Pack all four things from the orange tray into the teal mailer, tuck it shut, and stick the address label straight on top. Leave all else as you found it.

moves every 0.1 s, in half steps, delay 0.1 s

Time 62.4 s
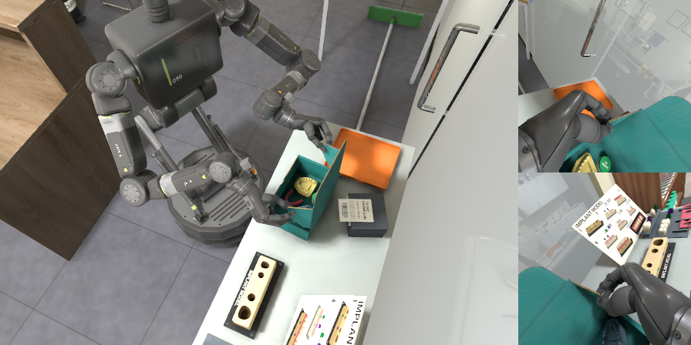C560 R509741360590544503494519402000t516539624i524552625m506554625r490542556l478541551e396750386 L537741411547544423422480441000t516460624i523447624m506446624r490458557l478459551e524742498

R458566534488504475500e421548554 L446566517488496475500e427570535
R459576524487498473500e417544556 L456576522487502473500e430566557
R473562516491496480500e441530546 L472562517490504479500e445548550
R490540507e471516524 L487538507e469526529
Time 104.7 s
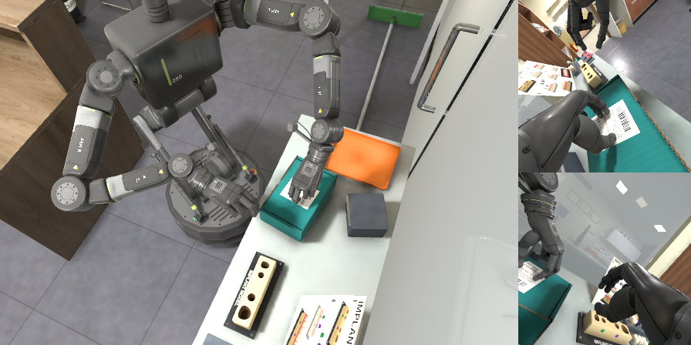C560 R481739360552579468567438459025t515527625i524567625m507567626r490540566l479539559e362722366 L518761385499600498554503584038t516480624i524427625m506427625r490459566l478460559e533673471

L500510503
L499498504
L494484506
L473482519
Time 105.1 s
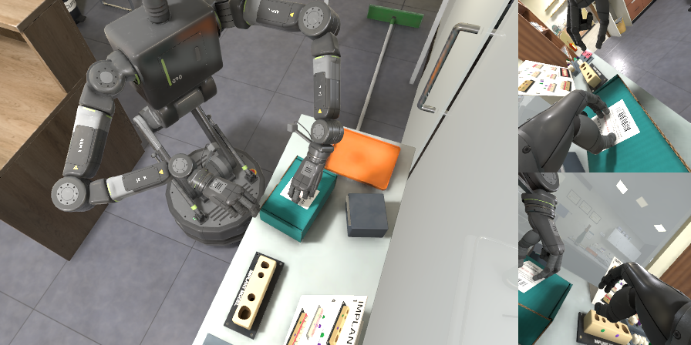C560 R481740359552579468567439459025t515527625i524567625m507567626r490540566l479539559e362722366 L518760385499600498554502584037t515479624i524427625m506427625r490459566l478460559e532673471

L452490532
L456512533
L482522516
L499522504
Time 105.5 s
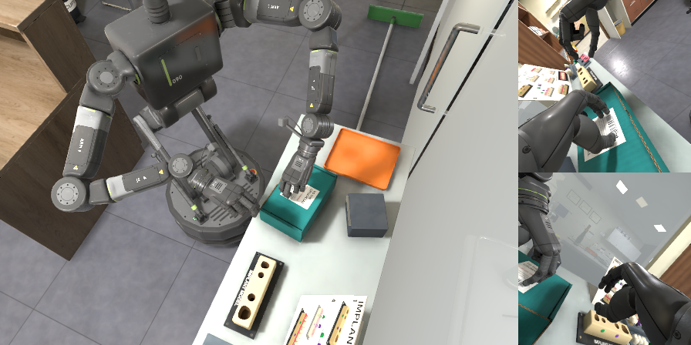C560 R481739360552579468567438459025t515527625i524567625m507567626r490540566l479539559e362722366 L511760390499600498554503584037t515479624i524427625m506427625r490459566l478460559e533668473

hold
L501514501t499499500
L501510501
L500498503
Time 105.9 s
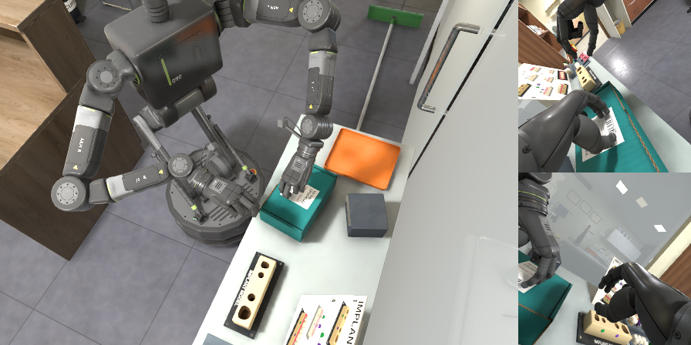C560 R481739360552579468567438459025t515527625i524567625m507567626r490540566l479539559e362722366 L511761389499600498554502584038t516480624i524427625m506427625r490459566l478460559e532669472

L500478506
L504450507496498501500
L511426514493494501500
L524432532484484504500
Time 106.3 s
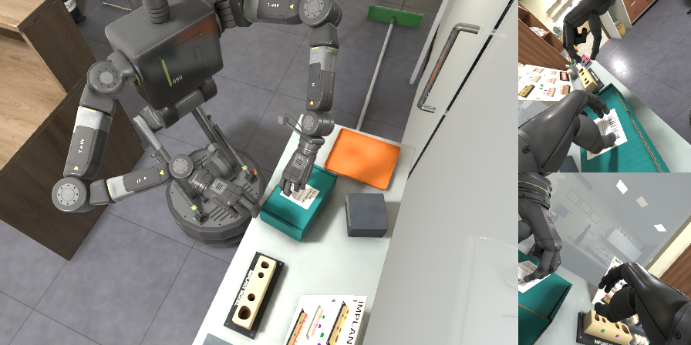C560 R481740359552579468567439459025t515527625i524567625m507567626r490540566l479539559e362722366 L512755390498600497553503585037t515479624i524427625m506427625r490459566l478460559e532666474

L540450548477476506500
L551468556473470507500
L554472556472468509500
L551474556472468509500
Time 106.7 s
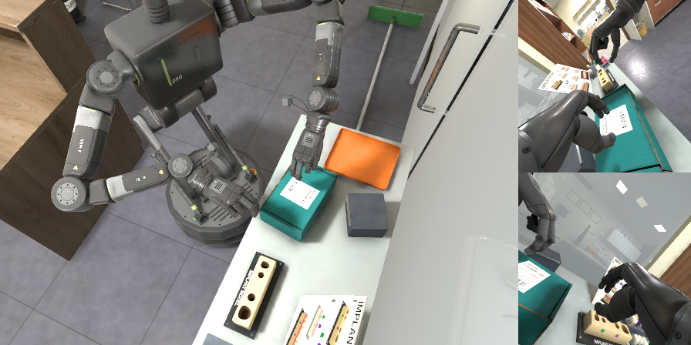C560 R481740360552579468567438459025t515527625i524567625m507567626r490540566l479539559e362722366 L520746398496598482538518591037t515479624i524427625m506427625r490459566l478460559e538661490

L550474555472470509500
L550472555473470507500
L549474553475470509500
L547474552473470507500
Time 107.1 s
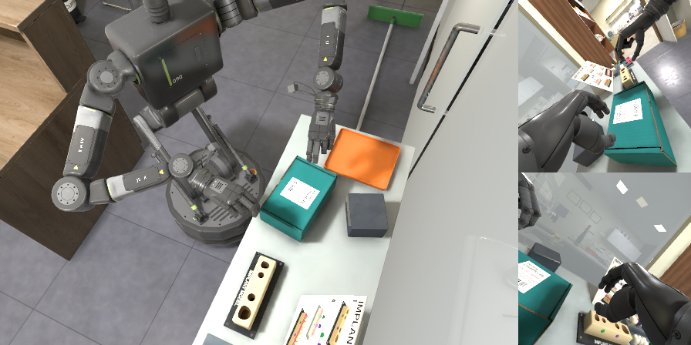C560 R481740360552579468567438459025t515527625i524567625m507567626r490540566l479539559e362722366 L531740409497592460514540591037t515479624i524427625m506427625r490459566l478460559e544669518

L544480549476472507500
L529486531484482504500
L510492513
hold
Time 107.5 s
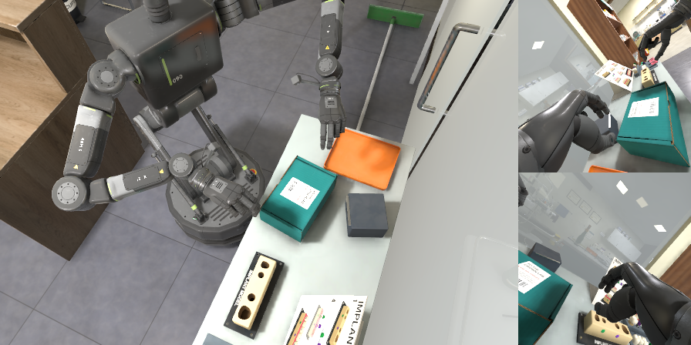C560 R481739360552579468567438459025t515527625i524567625m507567626r490540566l479539559e362722366 L538737415499587450501550587037t515479624i524427625m506427625r490459566l478460559e543676530

hold
hold
hold
hold
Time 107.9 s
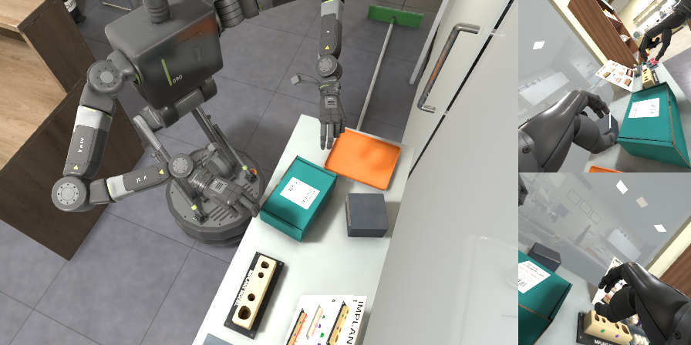C560 R481740360552579468567438459025t515527625i524567625m507567626r490540566l479539559e362722366 L537737415499587450501550587037t515479624i524427625m506427625r490459566l478460559e543676531

hold
hold
hold
hold
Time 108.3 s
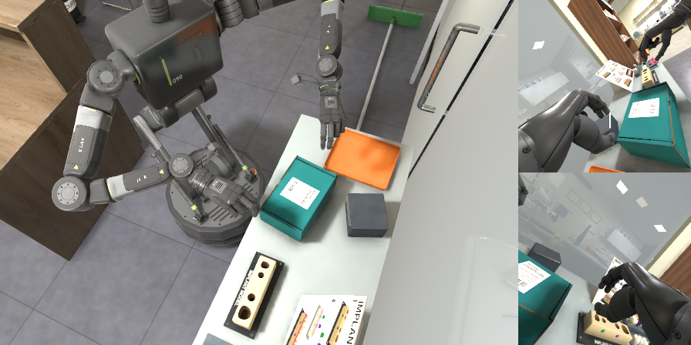C560 R481740360552579468567438459025t515527625i524567625m507567626r490540566l479539559e362722366 L537737415499587450501550587037t515479624i524427625m506427625r490459566l478460559e543676531

hold
hold
hold
hold
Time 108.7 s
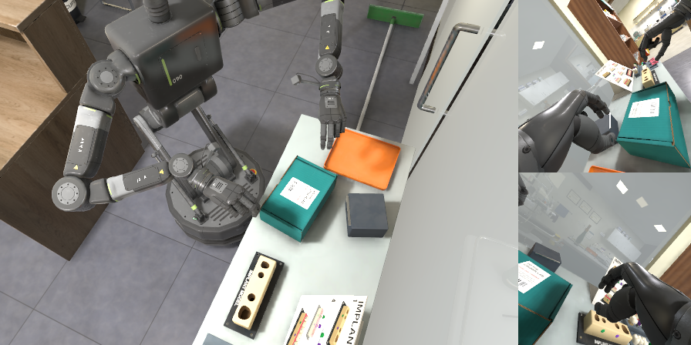C560 R481740360552579468567438459025t515527625i524567625m507567626r490540566l479539559e362722366 L537737415499587450501550587037t515479624i524427625m506427625r490459566l478460559e543676531

done
